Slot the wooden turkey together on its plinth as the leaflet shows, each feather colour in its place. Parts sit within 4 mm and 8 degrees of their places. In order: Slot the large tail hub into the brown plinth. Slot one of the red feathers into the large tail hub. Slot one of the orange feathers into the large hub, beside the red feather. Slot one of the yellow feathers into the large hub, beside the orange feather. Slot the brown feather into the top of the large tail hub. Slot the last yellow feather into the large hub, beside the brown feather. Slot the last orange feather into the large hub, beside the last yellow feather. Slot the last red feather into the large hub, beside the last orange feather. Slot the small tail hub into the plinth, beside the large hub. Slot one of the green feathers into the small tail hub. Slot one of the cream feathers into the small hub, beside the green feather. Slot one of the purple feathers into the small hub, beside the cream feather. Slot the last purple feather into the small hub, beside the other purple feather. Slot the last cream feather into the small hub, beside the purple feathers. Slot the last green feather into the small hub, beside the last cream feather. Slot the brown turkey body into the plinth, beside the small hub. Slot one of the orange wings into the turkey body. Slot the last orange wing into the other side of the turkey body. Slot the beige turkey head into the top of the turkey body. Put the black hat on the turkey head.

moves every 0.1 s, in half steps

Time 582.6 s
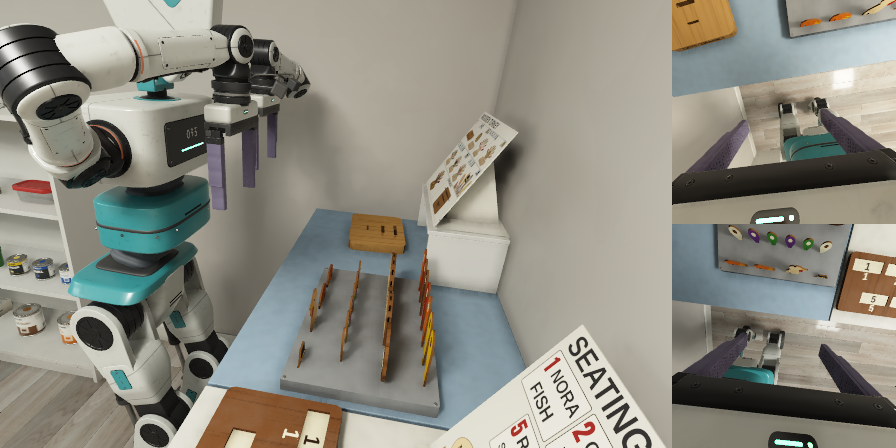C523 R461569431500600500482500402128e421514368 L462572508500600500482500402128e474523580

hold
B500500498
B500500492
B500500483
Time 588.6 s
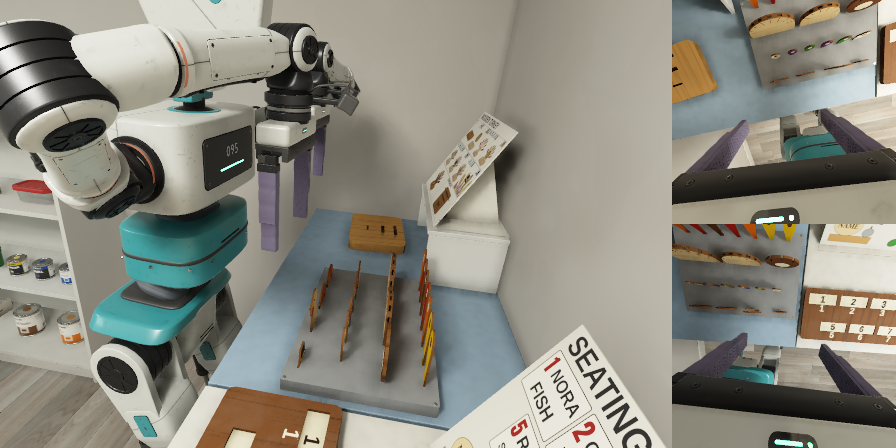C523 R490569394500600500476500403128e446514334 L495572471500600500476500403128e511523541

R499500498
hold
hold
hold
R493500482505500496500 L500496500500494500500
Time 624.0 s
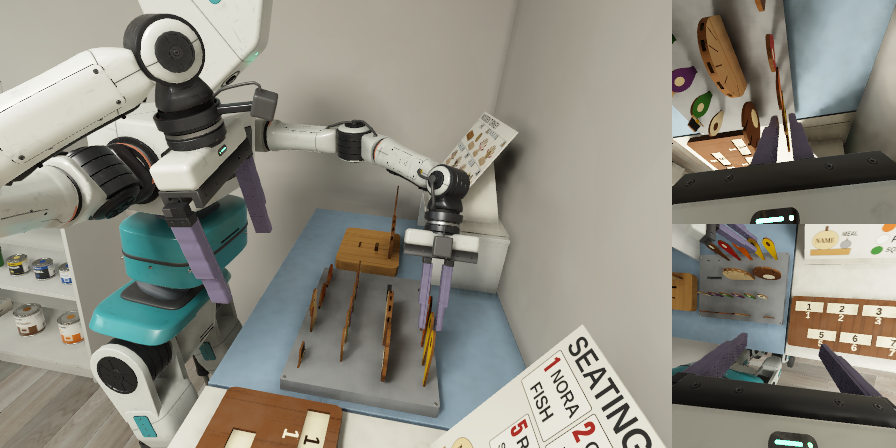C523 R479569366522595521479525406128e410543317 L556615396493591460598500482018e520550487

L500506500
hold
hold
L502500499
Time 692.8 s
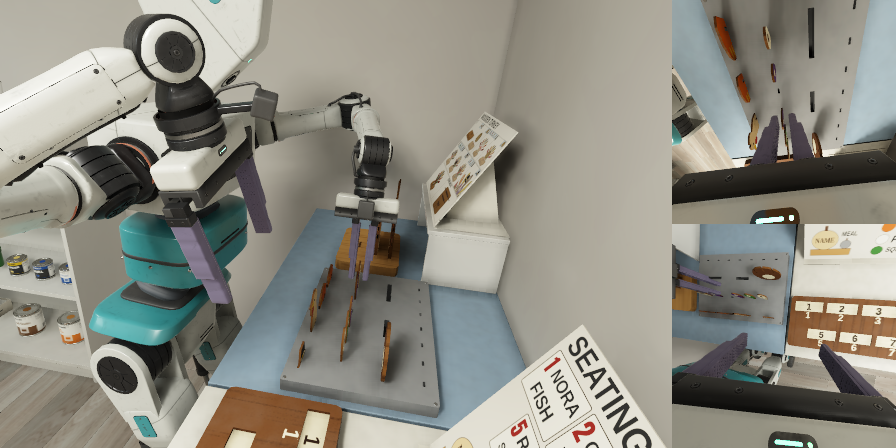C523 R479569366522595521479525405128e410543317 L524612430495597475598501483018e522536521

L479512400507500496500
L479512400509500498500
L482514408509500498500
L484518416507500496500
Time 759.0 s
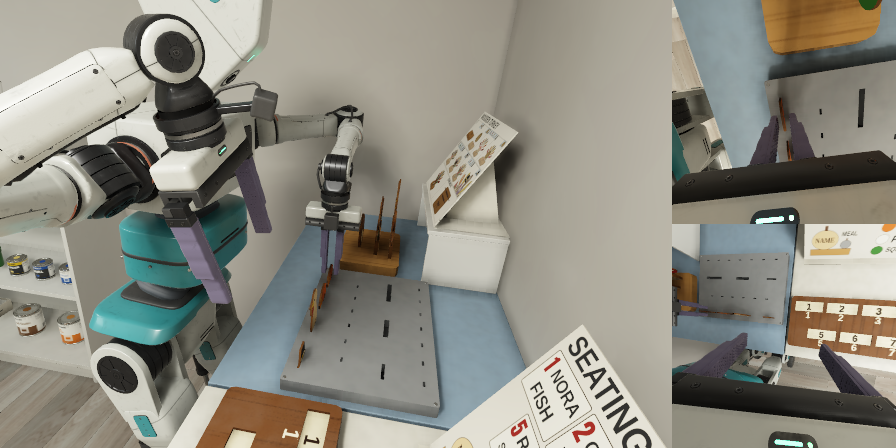C523 R479569366522595521479525406128e410543317 L510630468500600500598500483020e518547541

L500522500
L500514500
L500508500
hold
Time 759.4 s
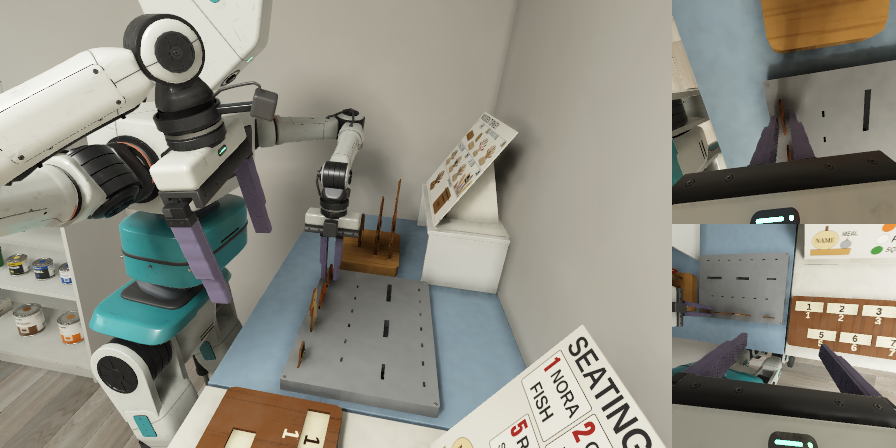C523 R479569366522595521479525406128e410543317 L510633468501600500598499483020e518549540

hold
hold
L500498500500500500480
hold
L500500500
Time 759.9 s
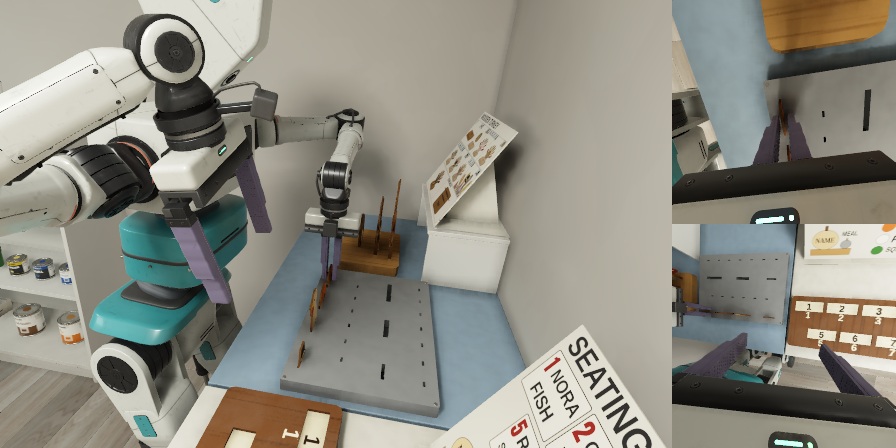C523 R479569366522595521479525406128e410543317 L510633468501600500598499483005e518549540

hold
hold
hold
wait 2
L502484499
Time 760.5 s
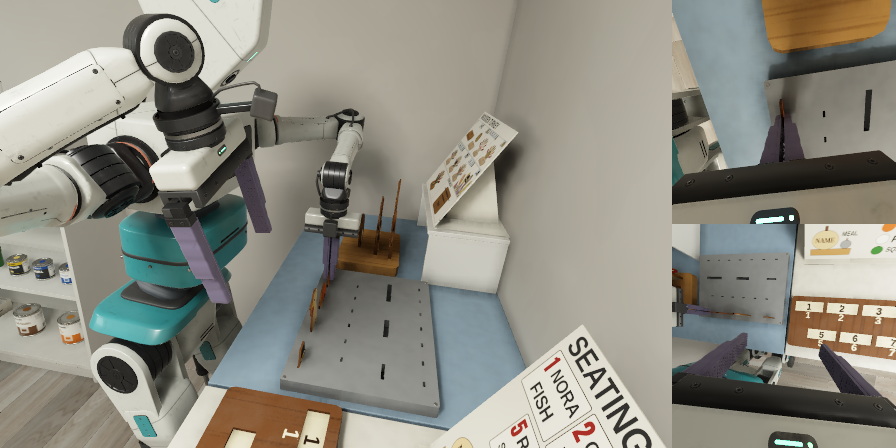C523 R479569366523595521479525406128e410543317 L510633468500600500599500483003e518549540

L503468500
L501470502500506500500
L502482506500514500500
L504484517500524500500
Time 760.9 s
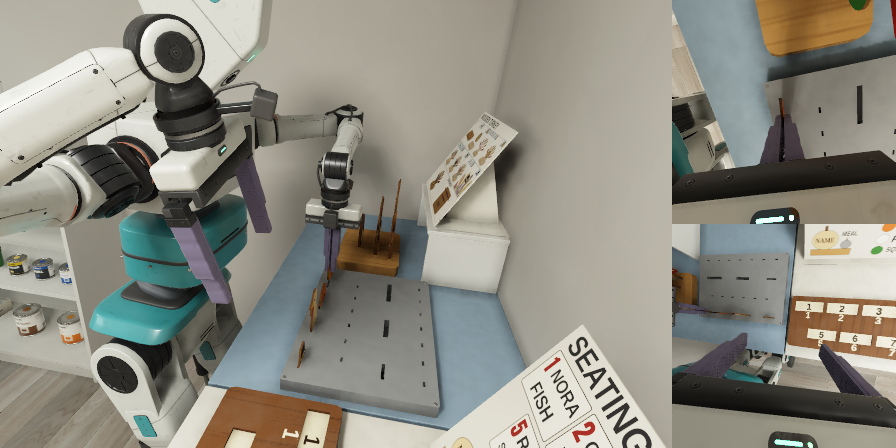C523 R479569366522595521479525406128e410543317 L511627469501600500597499475003e518546542

L509478532500530500500
L513472547500534500500
L515470558500538500500
L519466565501538502500e456488563
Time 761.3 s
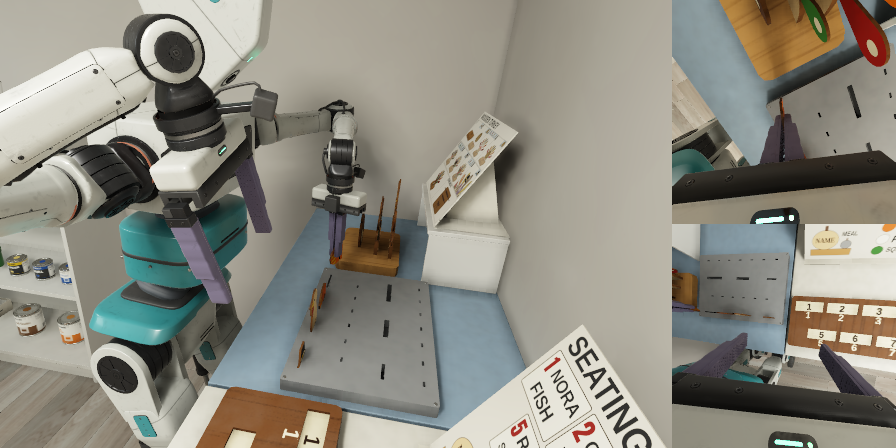C523 R479569366523595521479525406128e410543317 L514621480501600499587499450003e511545553

L520462570501538502500e451490563
L519460573502538499500e445492562
L519456573502538499500
L519454573503538500500
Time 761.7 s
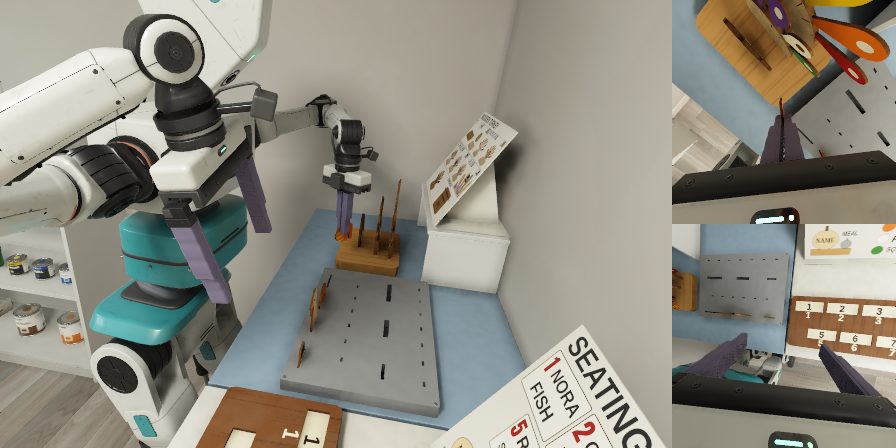C523 R479569366523595521479526406128e410543317 L518611495501600499569498428003e499543567

L519454573503538500500
L520456570503538500500
L518460568501538502500
L519466565500538500500
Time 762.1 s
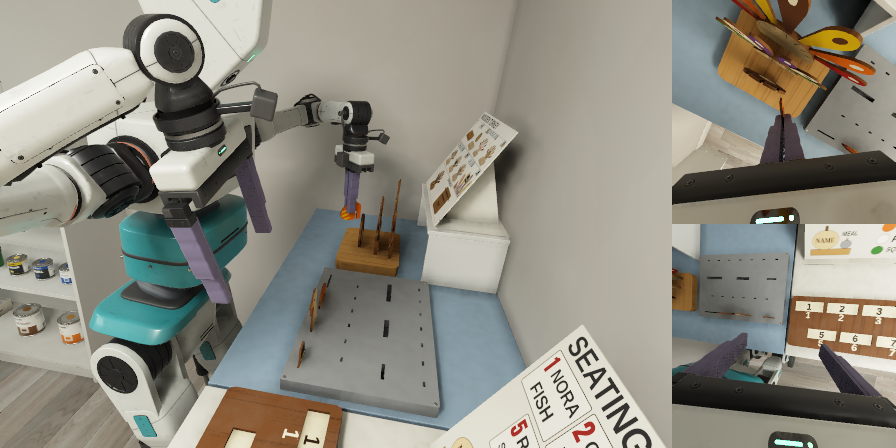C523 R479569366523595521479526406128e410543317 L523602511500600499545499411003e488545576

L517472564502538499500
L517482561503538500500
L518490558503538500500
L518498553502538499500
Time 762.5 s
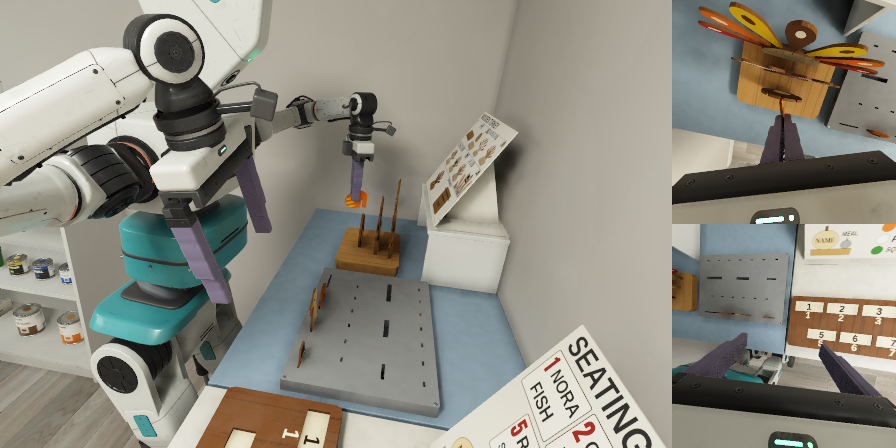C523 R479569366523595521479525406128e410543317 L527598524500600499518499402003e480548581

L516504547502538499500
L512510539502536499500
L510512531502532499500
L507512520500526500500
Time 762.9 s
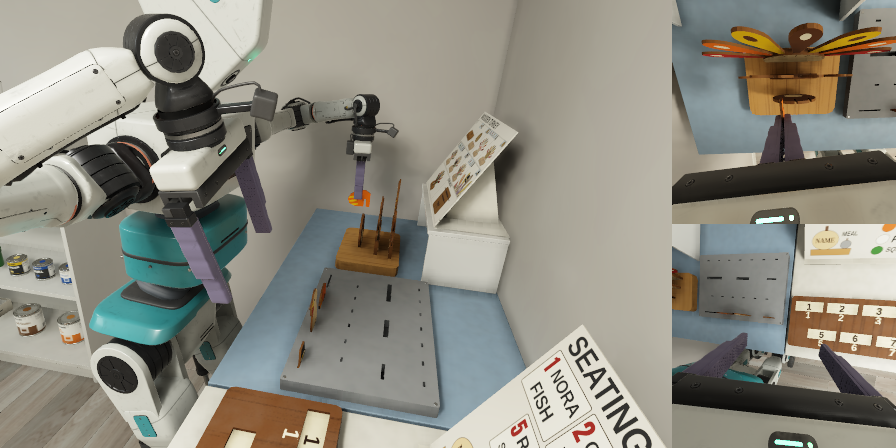C523 R479569366523595521479525406128e410543317 L529600532500600499492499400003e476550583

L503512510500522500500
L501514504502516499500
L501516502502508499500
L500514500
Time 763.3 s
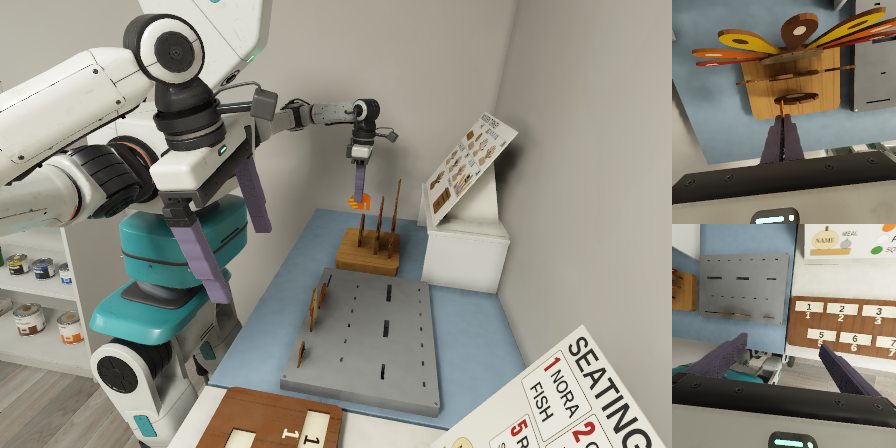C523 R479569366523595521479525406128e410543317 L530604533501600500482500402003e475550583

L500510500
L500506500
L500504500
hold
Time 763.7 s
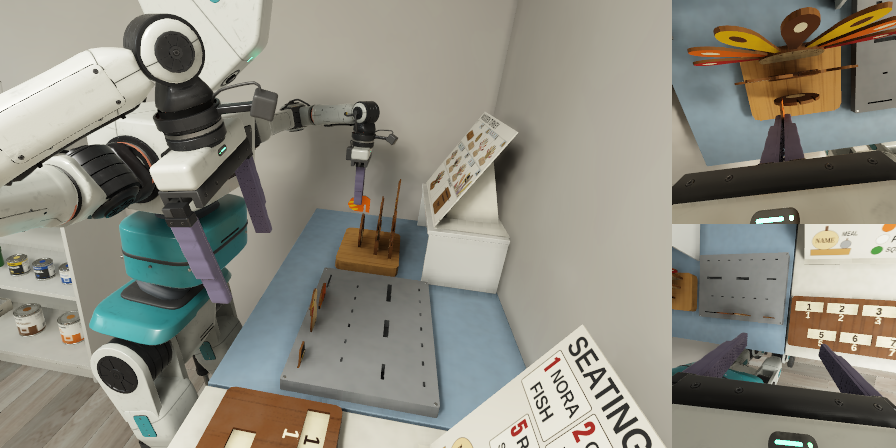C523 R479569366523595521479525406128e410543317 L530605533501600499482500402003e475551583

hold
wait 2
L502502499500500503500
L503506500
L500510500
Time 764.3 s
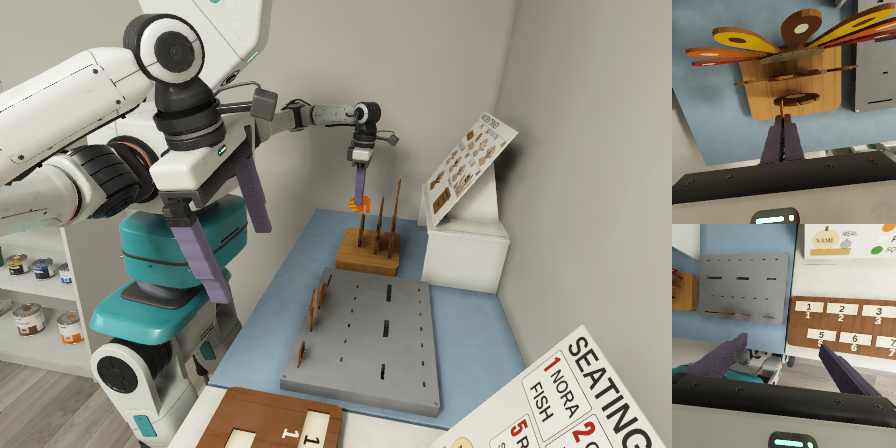C523 R479569366522595521479525406128e410543317 L530606533499600499482499402003e475551583

L500512500
L500512500
L500512500
L500512500
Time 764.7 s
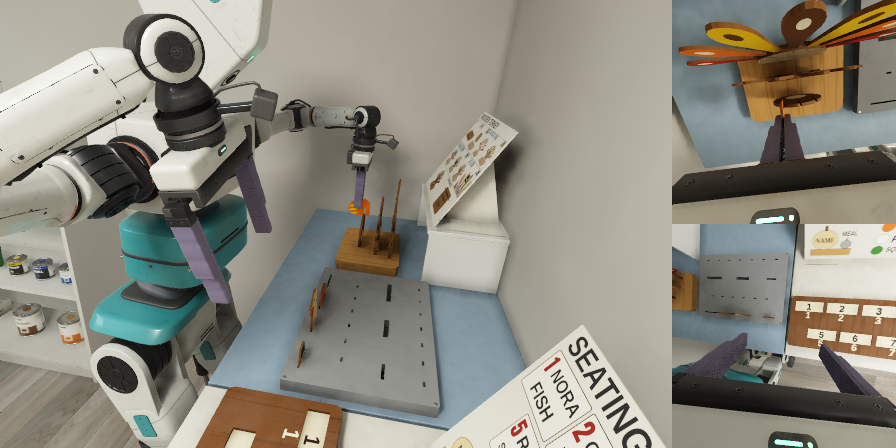C523 R479569366522595521479525406128e410543317 L530608533499600499482499402003e475551583

L498510501
L498510501
L500512500
L502512499
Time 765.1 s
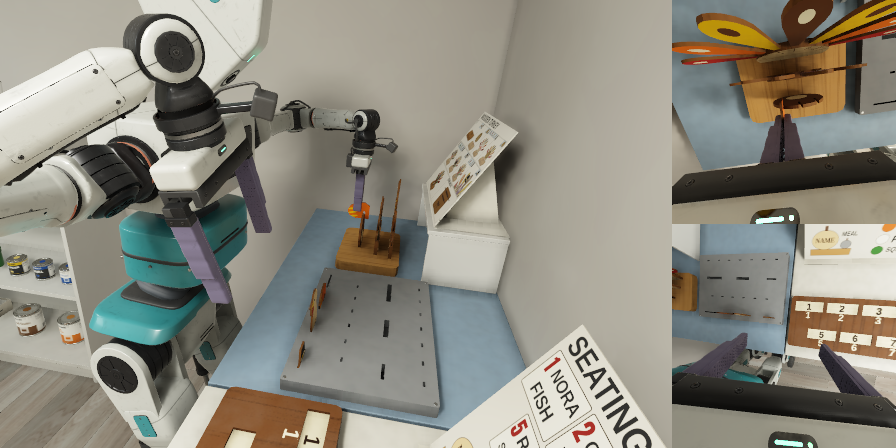C523 R479569366523595521479525406128e410543317 L530611533499600499482499402003e475551583

L502510499
L500510500
L500512500
L500512500
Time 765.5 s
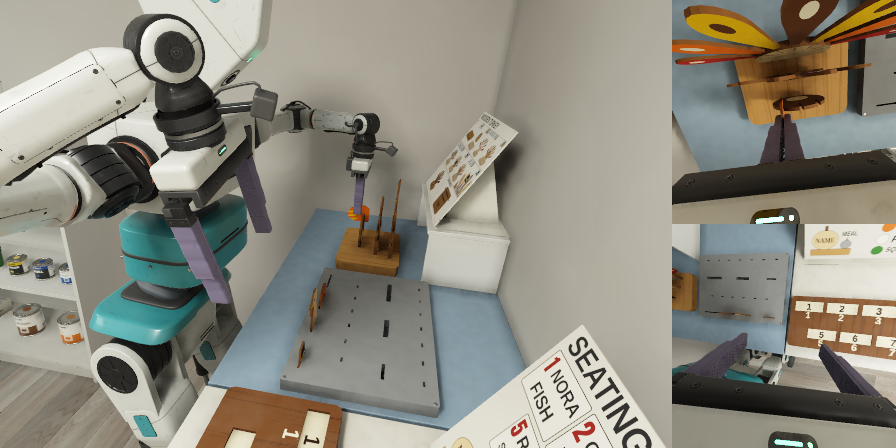C523 R479569366523595521479525406128e410543317 L530613533499600499482499402003e475552583

L500510500
L500510500
L500512500
L500512500
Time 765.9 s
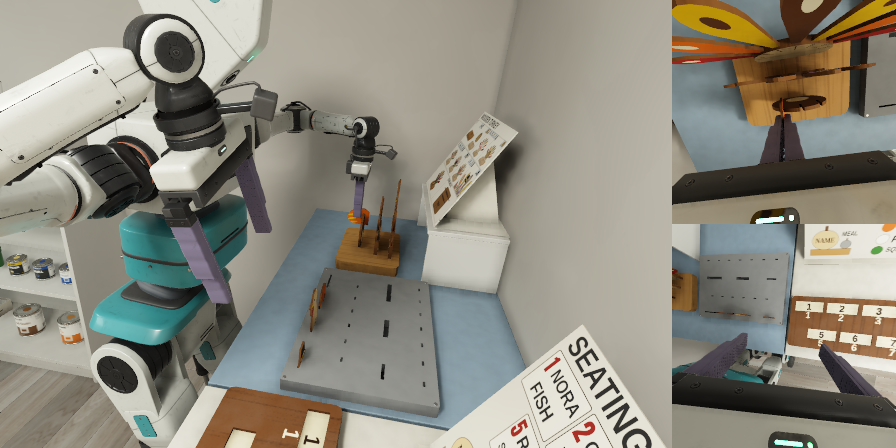C523 R479569366523595521479525406128e410543317 L530616533499600499482499402003e474552584

L500512500
L500510500
L499510498
L499510498
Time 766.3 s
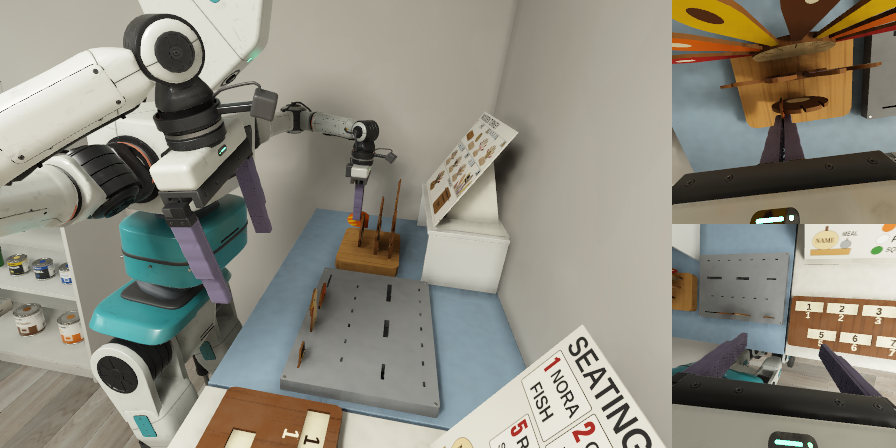C523 R479569366523595521479525406128e410543317 L530618533499600499482499402003e474552584

L500508500
hold
L500502500
hold
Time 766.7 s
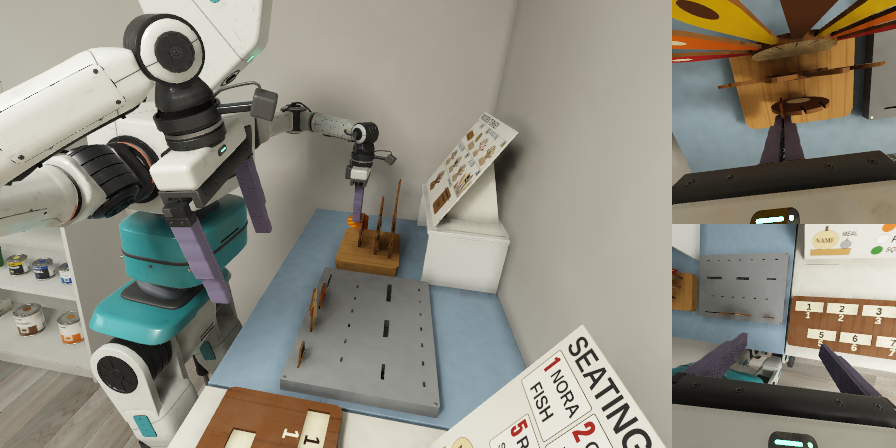C523 R479569366523595521479525406128e410543317 L530619533500600499482499402003e474552584

hold
L500500500500502500515
hold
hold
hold
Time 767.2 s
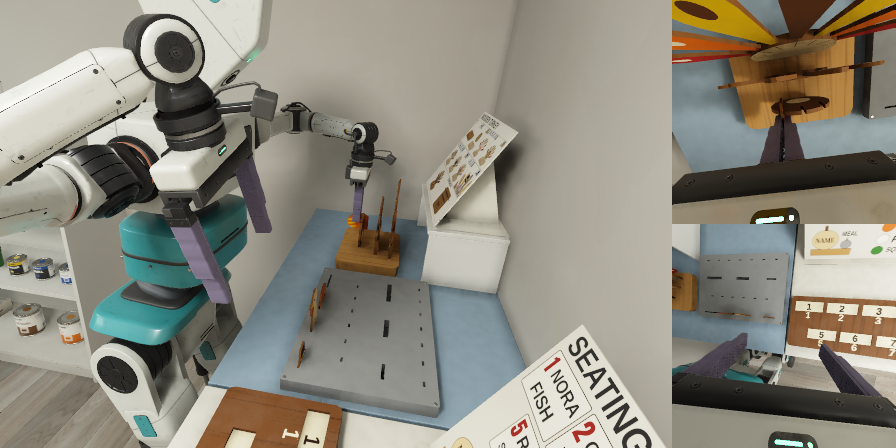C523 R479569366522595521479525406128e410543317 L530619533500600499482499402003e474552584

hold
hold
L500490500
L500474500
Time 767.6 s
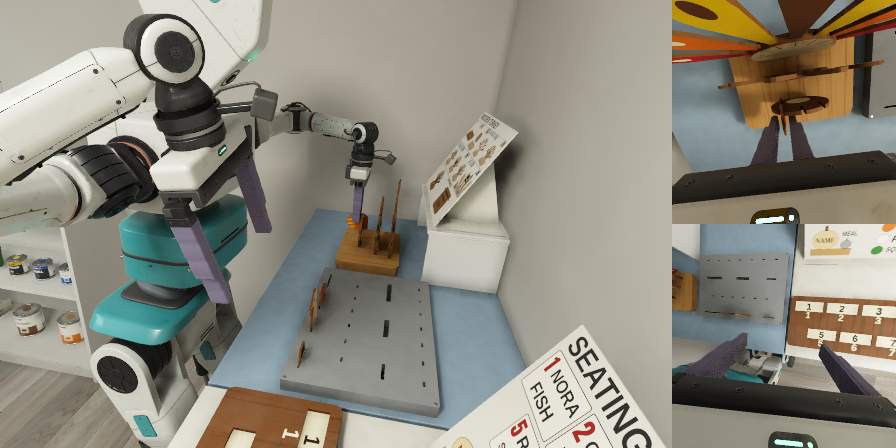C523 R479569366522595521479525406128e410543317 L530618533500600499482499402018e474552584

L500464500500496500500
L499466498500492500500
L491468492500484500500
L478464480500476500500
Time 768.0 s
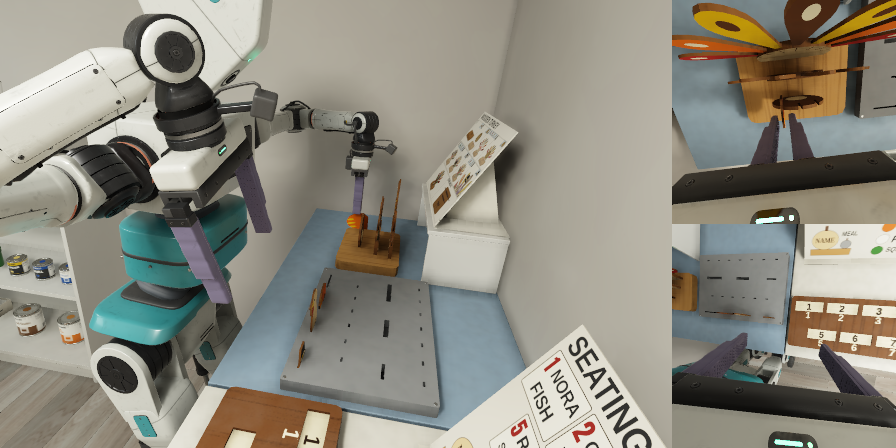C523 R479569366522595521479525406128e410543317 L529611532500600499488499401018e474552584

L464460467500468500500
L456464454500464500500
L450472440498464501500
L448480432500464503500e528480487
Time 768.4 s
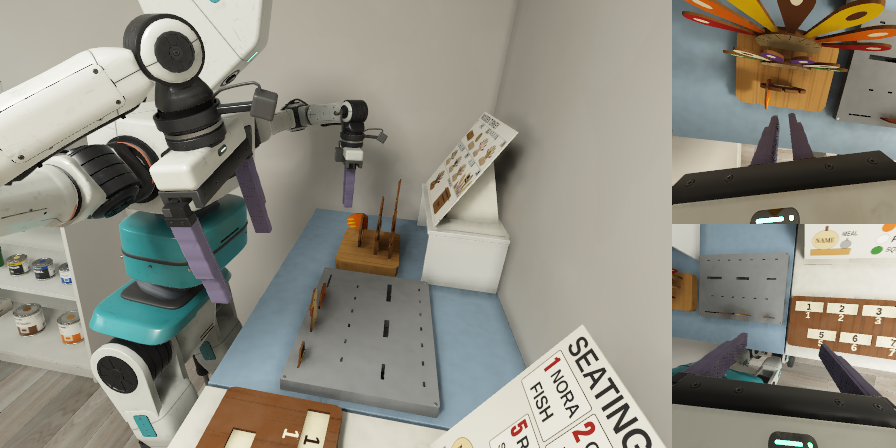C523 R479569366522595521479525406128e410543317 L520603522501600499514499401018e476550583

L453488422500462503500e544472478
L462496414498462501500e557468468
L471506410498462501500
L481512403498462501500
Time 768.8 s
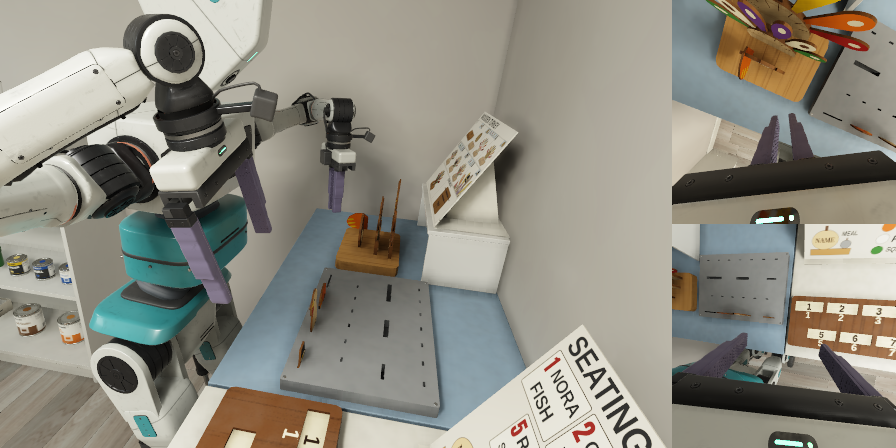C523 R479569366522595521479525406128e410543317 L511602504501600500542500409018e489543576

L490520396498464501500
L499526393498464501500
L502530394497462500500e577478409
L503534395497462500500e568482404
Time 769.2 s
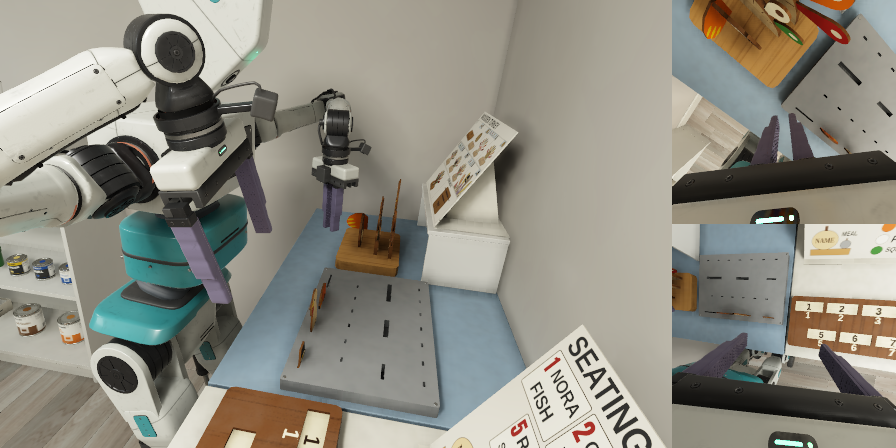C523 R479569366522595521479525405128e410543317 L509607482500600501565500424018e508537557

L503534398497462500500e559492403
L501534402497462500500e551502405
L498536408497462500500e540504408
L493536414497464500500e530504412
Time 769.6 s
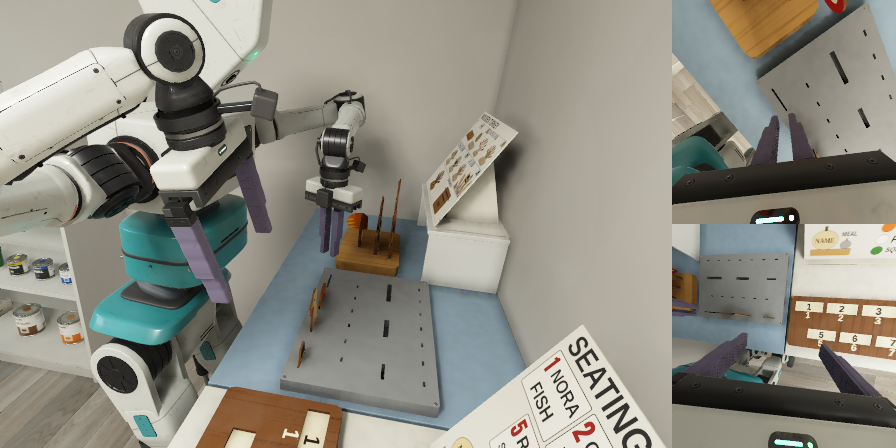C523 R479569366522595521479525405128e410543317 L509615461500600501584500446018e519536534

L491536424497464500500
L490538435497464500500
L493540451497466500500
L493538467497472500500
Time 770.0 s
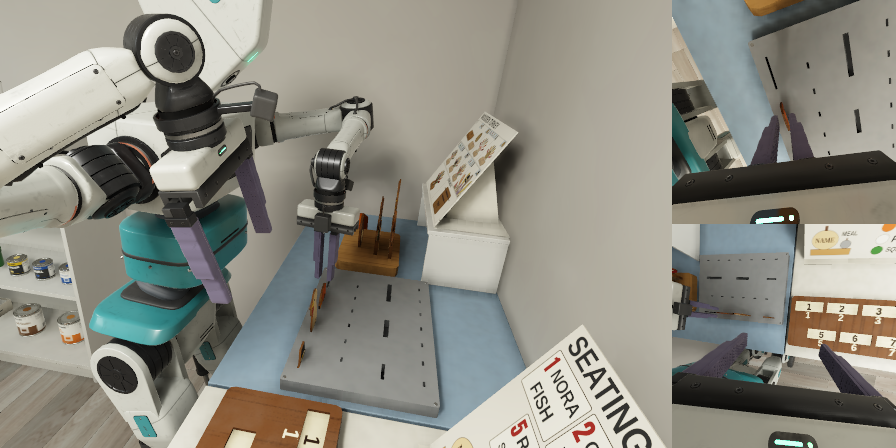C523 R479569366522595521479525406128e410543317 L507623447500600501596500470018e523539519

L496532480499480498500
L499528490499486498500
L500528497499490498500
L500528500
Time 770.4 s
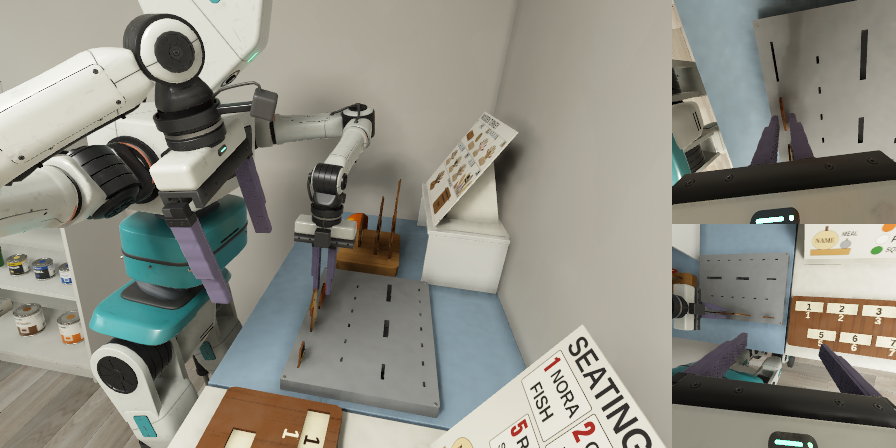C523 R479569366523595521479525406128e410543317 L506630444501600500598499483018e523543515

L500522500498500501500
L500514500
L500508500
hold
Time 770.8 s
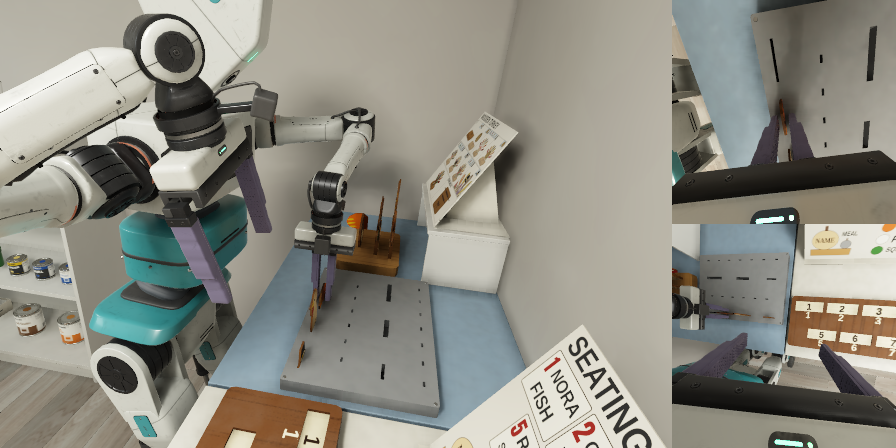C523 R479569366523595521479525406128e410543317 L506633444500600499598500483018e524545515

hold
hold
L500500500500500500482
hold
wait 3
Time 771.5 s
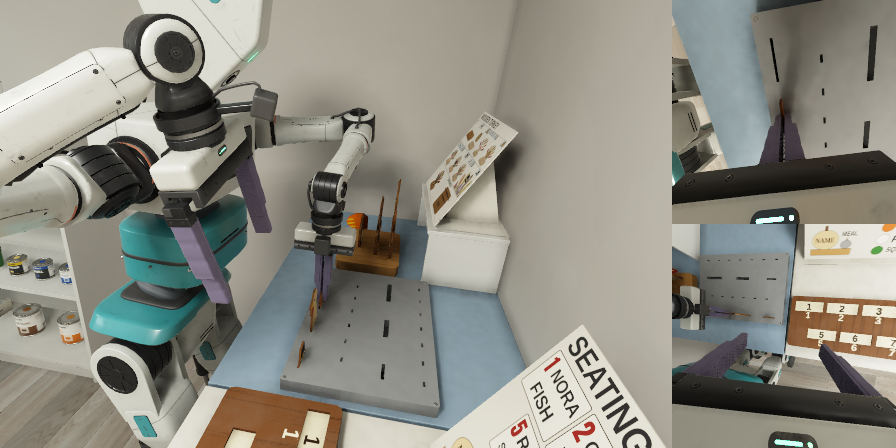C523 R479569366523595521479525406128e410544317 L506633444500600499598500483003e524545515

hold
hold
hold
L500482500
L500468500
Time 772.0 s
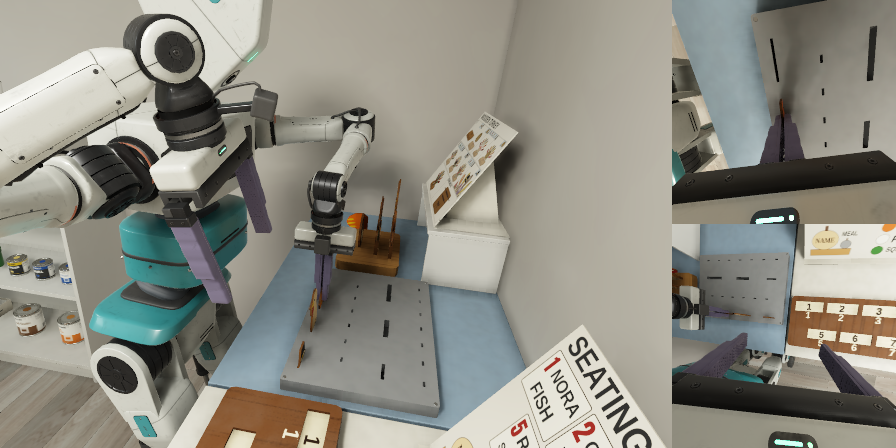C523 R479569366522595521479525406128e410544317 L506632444500600499598500483003e524544515

L500472503500506500500
L502482509500514500500
L507484520502524499500
L510480533502532499500
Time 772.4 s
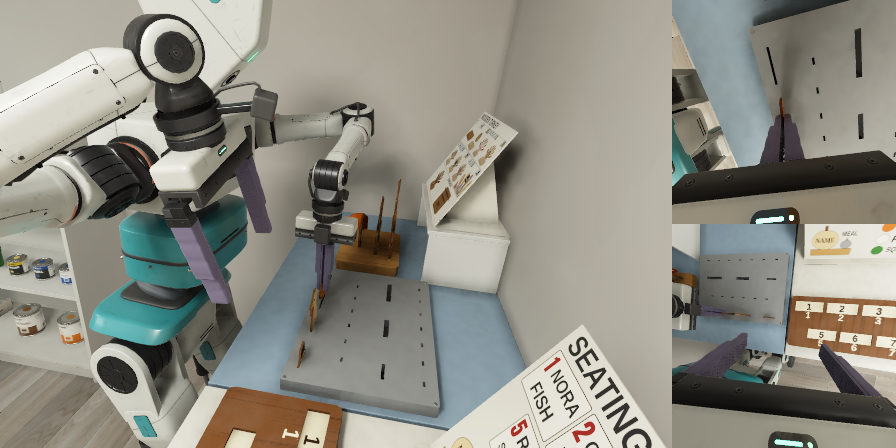C523 R479569366522595521479525406128e410544317 L507627447501600500596499472003e523542518

L514476551500536500500
L517474564501536502500
L518474574501536502500e476484577
L520474577500538500500
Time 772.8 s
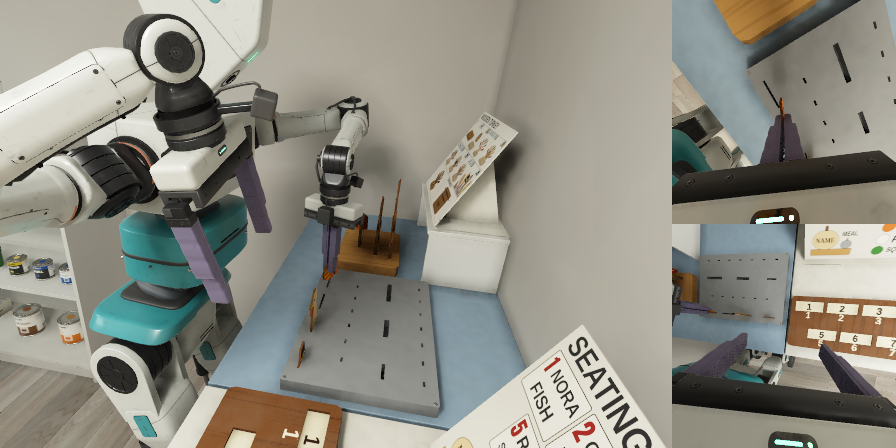C523 R479569366522595521479526406128e410544317 L510621460500600499585499447003e520539534

L520474580500538500500
L520474580503538500500
L520476580503538500500
L519476578503538500500
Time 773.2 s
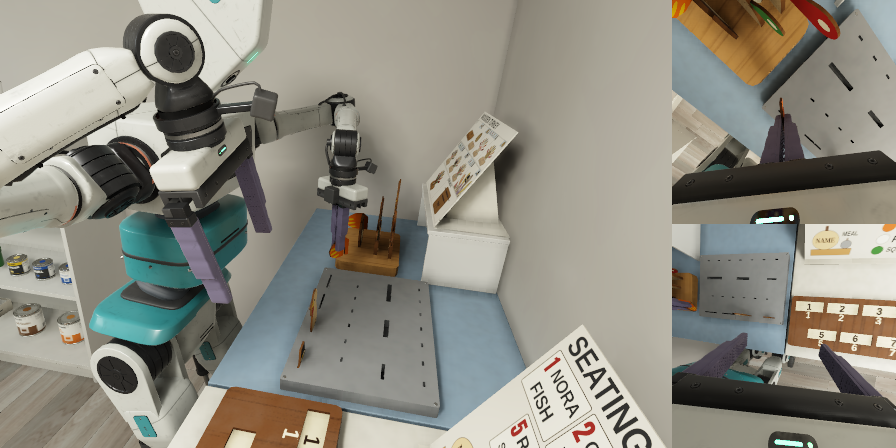C523 R479569366523595521479526406128e410544317 L515615477500600499566499425003e511539553

L519476578502538499500
L520476577502538499500
L519476573503538500500
L520476570503538500500e451502547
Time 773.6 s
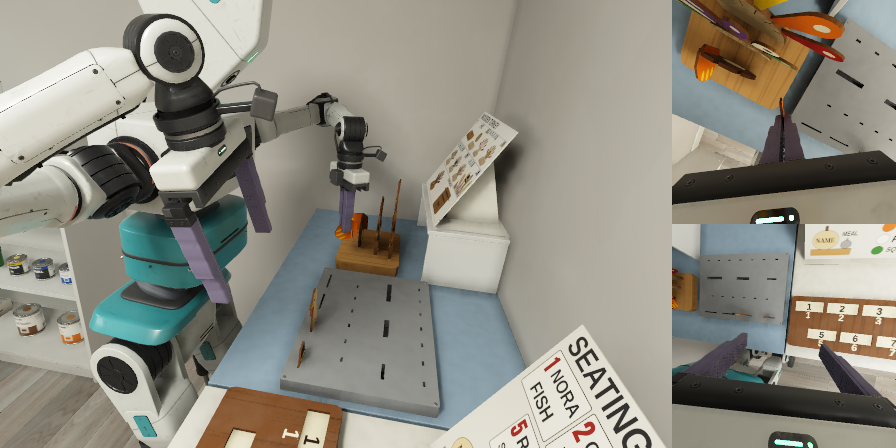C523 R479569366523595521479526406128e410544317 L519610494500600499542499409003e499542567

L518476568502538499500
L519474565500538500500
L517476561501538502500
L517478554503538500500
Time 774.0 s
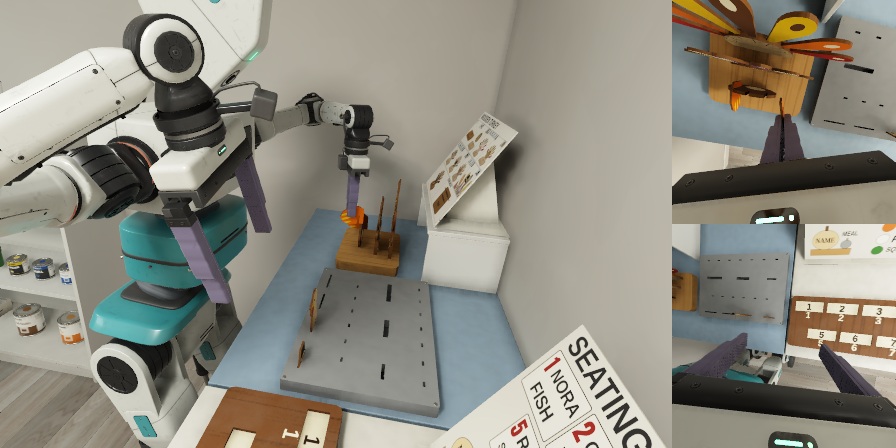C523 R479569366523595521479525406128e410544317 L523604508500600498514498401003e489544576

L515482545502536499500
L511488535502534499500
L508496525502528499500
L504502515502522499500
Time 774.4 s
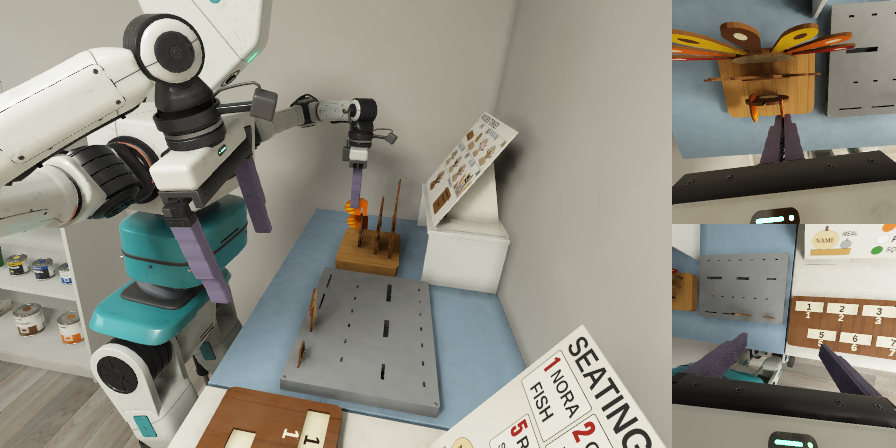C523 R479569366523595521479525406128e410544317 L526602517500600499489499401003e484546579

L502508506500516500500
L500514500500508500500
L500514500
L500510500
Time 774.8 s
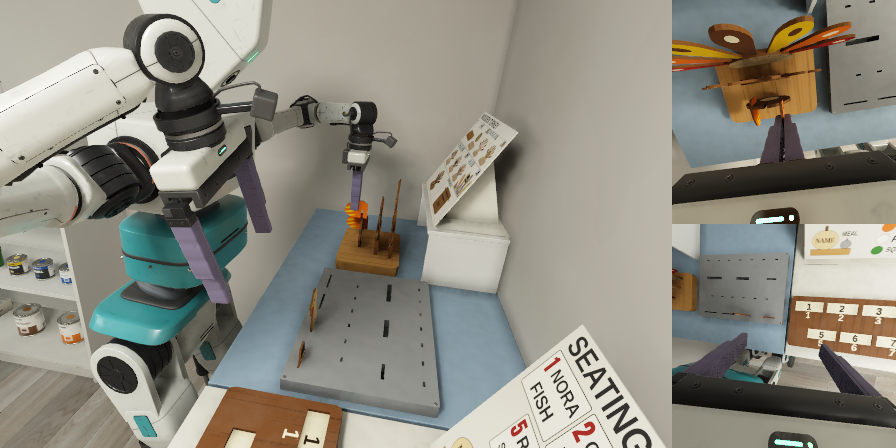C523 R479569366522595521479525406128e410544317 L526604517500600499481499402003e484547579

L500506500500500500500
L500504500
hold
hold
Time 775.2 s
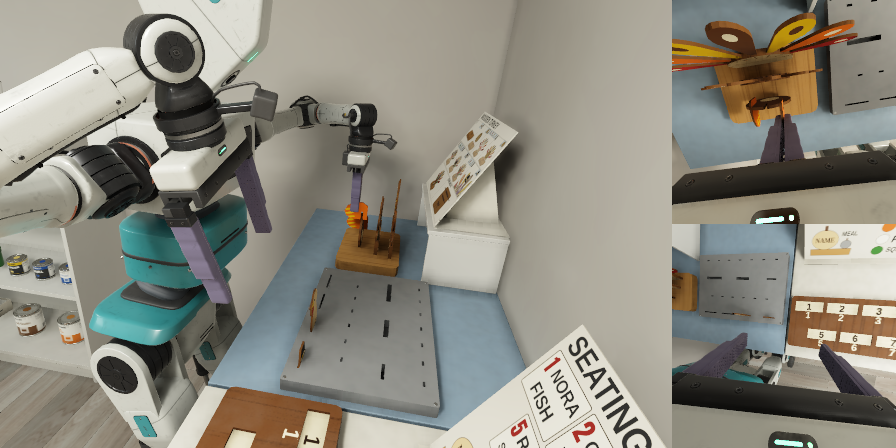C523 R479569366523595521479525406128e410543317 L526605517500600499481499402003e484547579

hold
L502502499
L502504499500500503500
L502504499
L502504499
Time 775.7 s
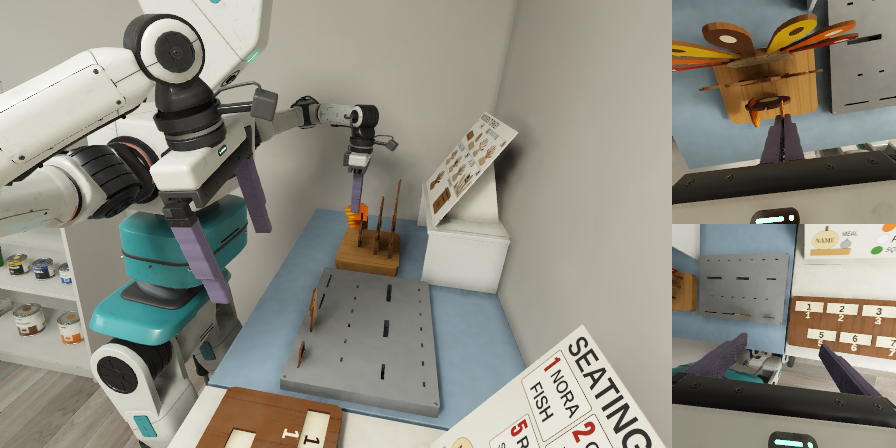C523 R479569366522595521479525406128e410543317 L527606517499600499481499402003e484547579

L500506500
L500508500
L500510500
L500510500
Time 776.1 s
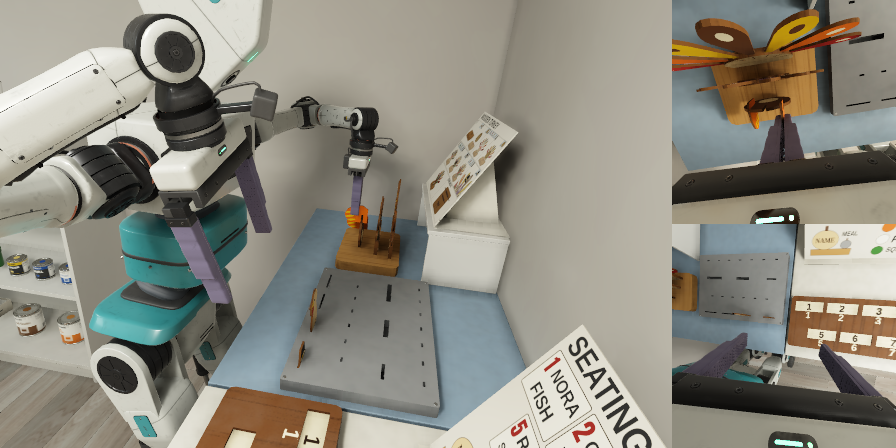C523 R479569366522595521479525406128e410543317 L527608517499600499481499402003e484547579

L500510500
L500512500
L500512500
L500512500
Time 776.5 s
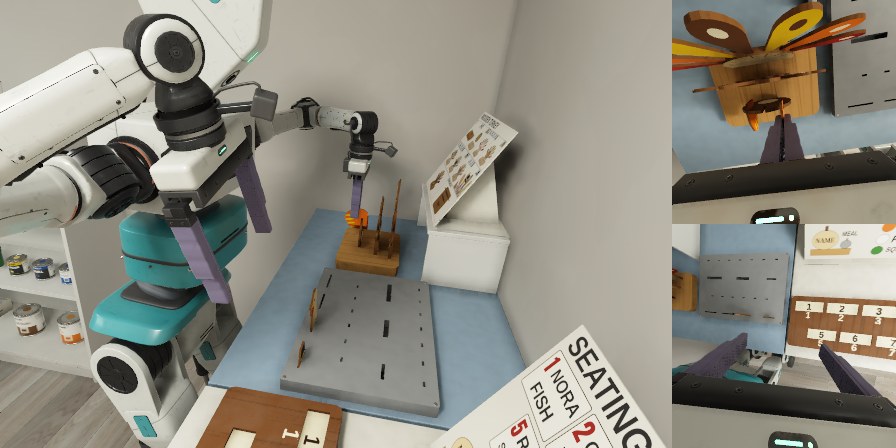C523 R479569366522595521479525406128e410544317 L527610517499600499481499402003e484548579

L500512500
L500510500
L500510500
L500512500
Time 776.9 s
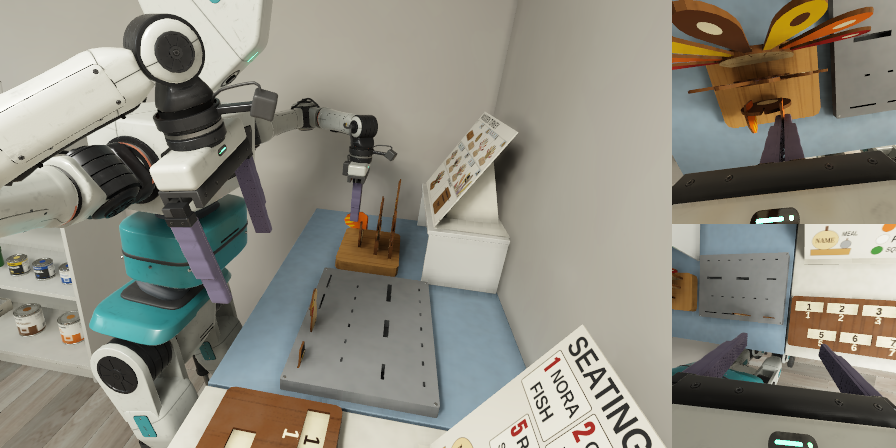C523 R479569366523595521479525406128e410544317 L527613517499600499481499402003e484548579

L500512500
L500510500
L500510500
L500512500
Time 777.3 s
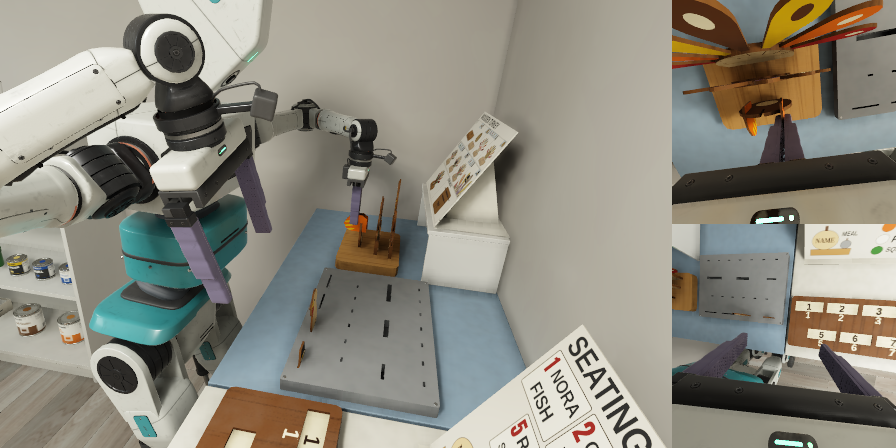C523 R479569366523595521479525406128e410544317 L527615517499600499481499402003e484549579

L500512500
L500510500
L500510500
L500512500
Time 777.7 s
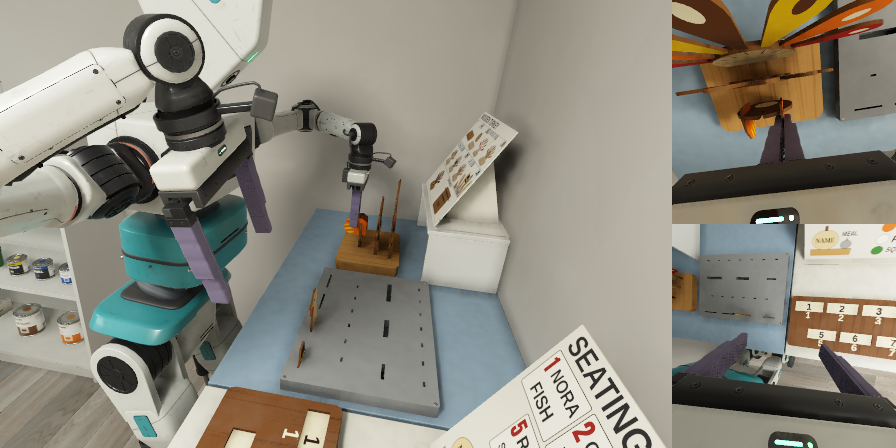C523 R479569366523595521479525406128e410544317 L527618517499600499481499402003e484549579

L500512500
L500510500
L500506500
hold
hold
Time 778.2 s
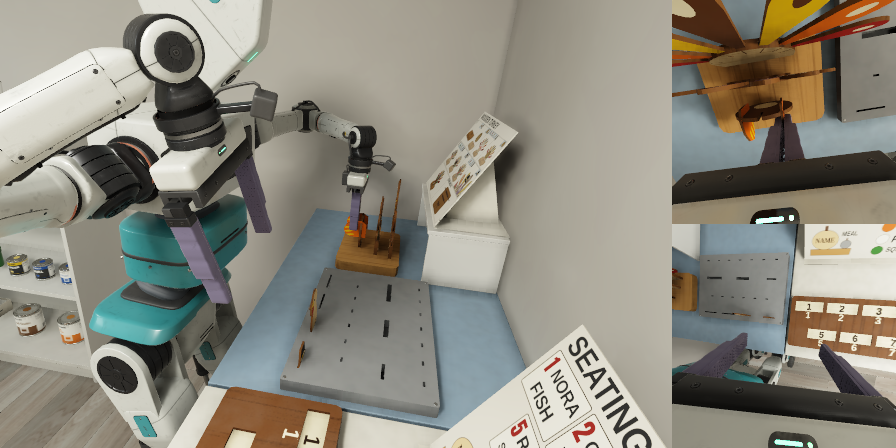C523 R479569366523595521479525406128e410543317 L527619517499600499481499402003e484550579

L500502500500498500515
hold
hold
hold
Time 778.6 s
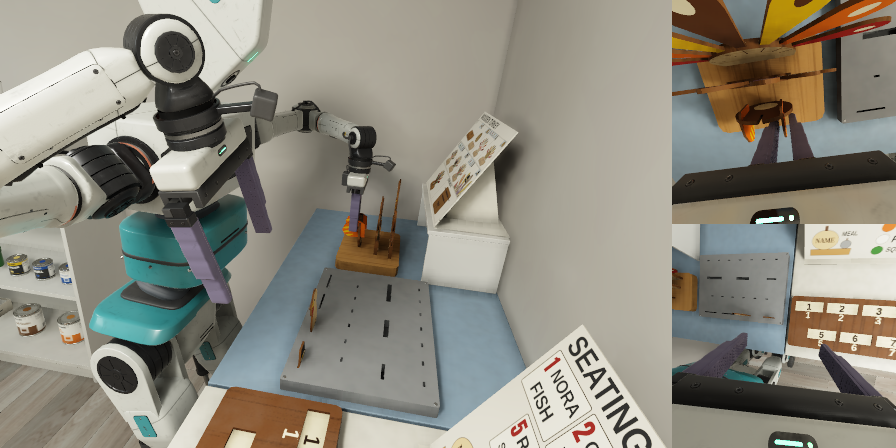C523 R479569366522595521479525406128e410544317 L527620517499600499482499402018e484550579

L500492500
L500474500
L500466500
L500470497500494500500
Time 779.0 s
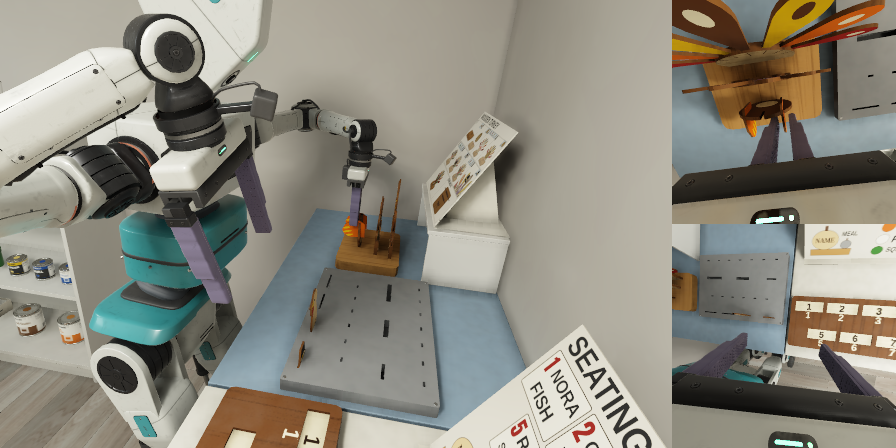C523 R479569366523595521479525406128e410544317 L527614517499600499483499402018e484549579

L498476491500486500500e505486496
L496476480500478500500
L492478462500472500500
L486482443500468500500
